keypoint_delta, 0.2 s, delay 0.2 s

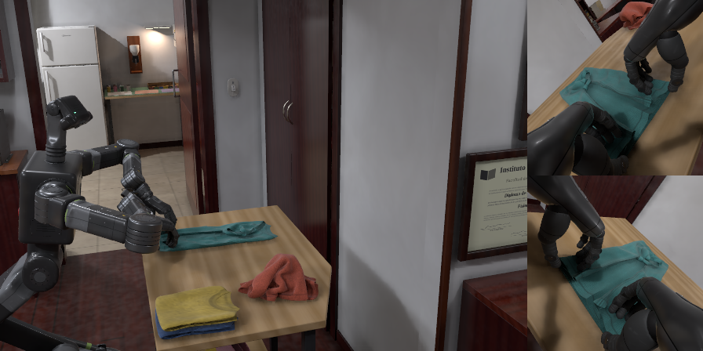R -382 814 1818, 0 99 11, 80 -7 59, 27, tips 15 25 125, 21 68 125, 4 67 125, -12 69 121, -28 70 110. L -408 813 1942, 5 99 -10, -97 7 25, 27, tips 15 -26 124, 21 -67 125, 4 -68 125, -12 -69 121, -28 -70 109. Base. Camera 834, -1 30 96, 100 3 0

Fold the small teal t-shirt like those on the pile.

R500508500t500501499m500500500r500500500l500500500 L500508499t500500500i500500500m500500500r500500501l500501500 B500500500
